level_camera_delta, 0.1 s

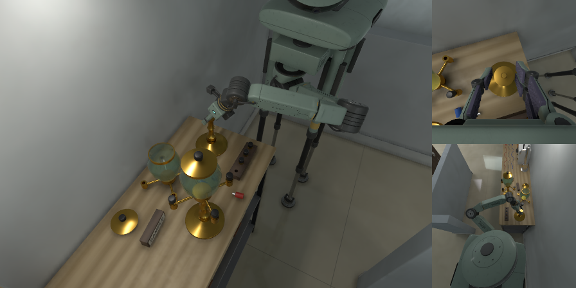R -33 760 785, -39 84 38, 70 0 71, 46. Base. Camera 922, -1 76 65, 100 1 0

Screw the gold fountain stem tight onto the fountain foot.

R500500499500507500483 B500500500
